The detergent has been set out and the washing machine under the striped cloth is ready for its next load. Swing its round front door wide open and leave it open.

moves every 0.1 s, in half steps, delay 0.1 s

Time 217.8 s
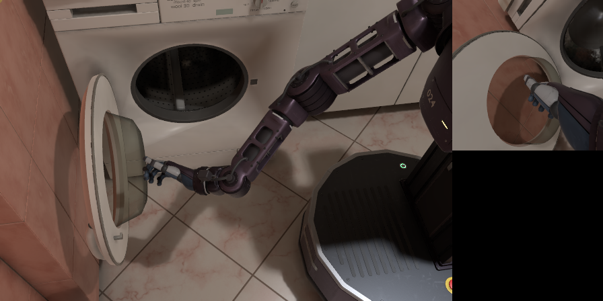C556 R461726373416527454454506588000t554580567i519567588m504570593r489566589l474557577e552685413

R534478509e497500558
R557464517e501500582
R572454521e498490592
R580446524e493476590
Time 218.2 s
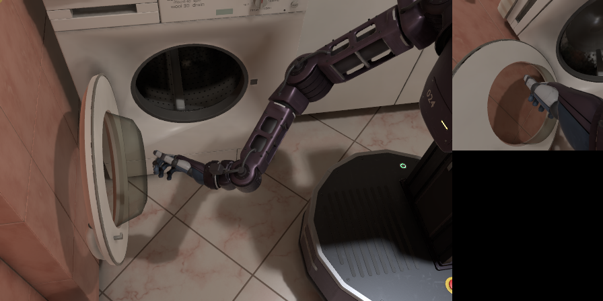C556 R469721376415527454454507589000t554580567i519567588m504571593r489566589l474557577e552686423

R569456523500498500500e493474569
R540476513
hold
hold
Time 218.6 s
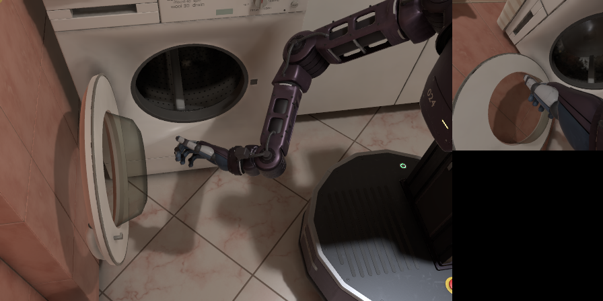C556 R480714379416527453453507588000t554580567i519567588m504571593r489566589l474557577e551682437

hold
hold
hold
hold
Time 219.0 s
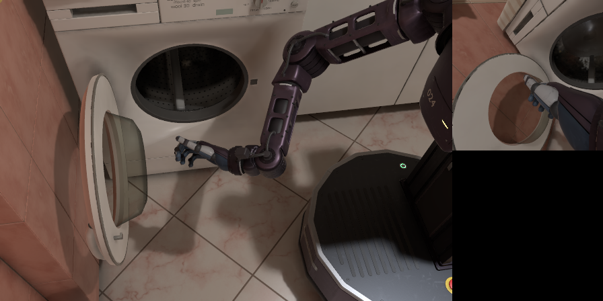C556 R480714379416527453453507588000t554580567i519567588m504571593r489566589l474557577e551682437

hold
hold
hold
hold
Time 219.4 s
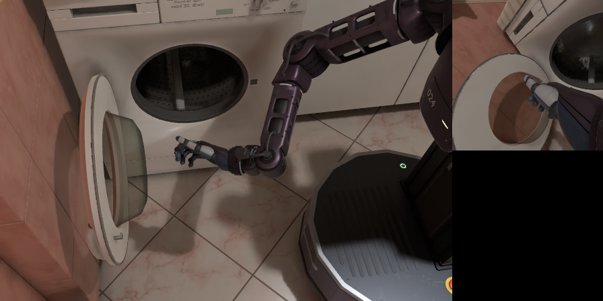C556 R480714379416527453453507588000t554580567i519567588m504571593r489566589l474557577e551682437

hold
hold
hold
hold
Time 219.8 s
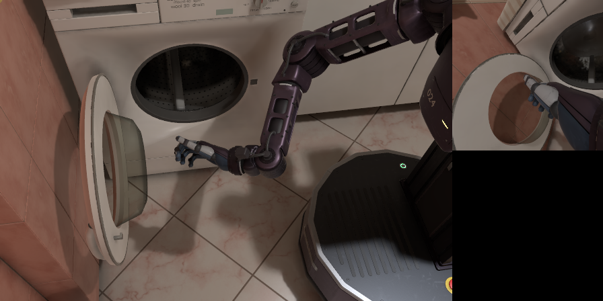C556 R480714379416527453453507588000t554580567i519567588m504571593r489566589l474557577e551682437

hold
hold
hold
hold
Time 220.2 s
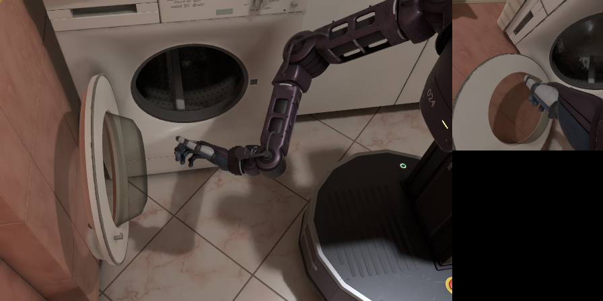C556 R480714379416527453453507588000t554580567i519567588m504571593r489566589l474557577e551682437

hold
hold
hold
hold
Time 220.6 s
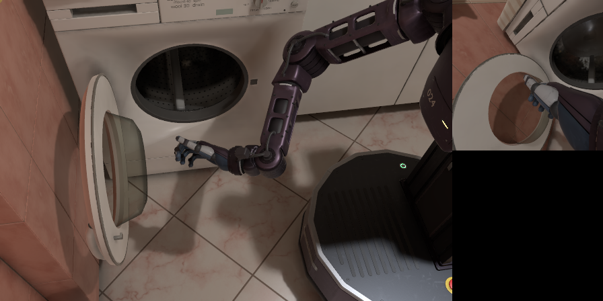C556 R480714379416527453453507588000t554580567i519567588m504571593r489566589l474557577e551682437

hold
hold
hold
hold
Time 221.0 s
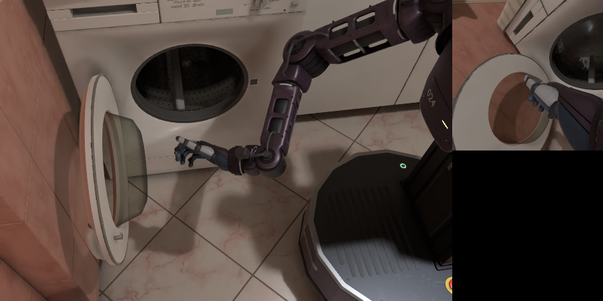C556 R480714379416527453453507588000t554580567i519567588m504571593r489566589l474557577e551682437

hold
hold
hold
hold
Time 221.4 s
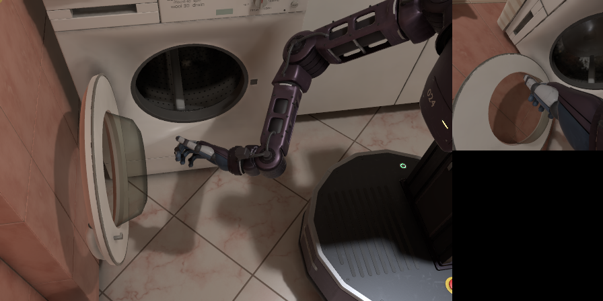C556 R480714379416527453453507588000t554580567i519567588m504571593r489566589l474557577e551682437

hold
hold
hold
hold
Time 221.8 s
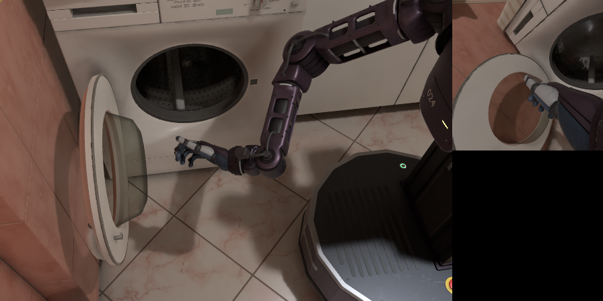C556 R480714379416527453453507588000t554580567i519567588m504571593r489566589l474557577e551682437

hold
hold
hold
hold
